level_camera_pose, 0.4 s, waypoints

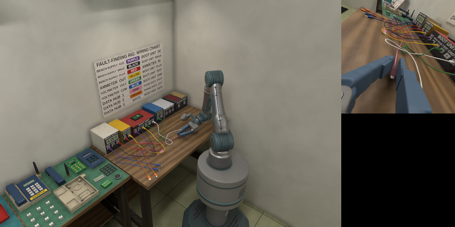R 50 1055 1479, -82 40 -41, -50 -14 86, 11. Base. Camera 1087, -1 51 86, 100 1 0
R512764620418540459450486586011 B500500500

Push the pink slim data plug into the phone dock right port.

R515761628417540461452486587009
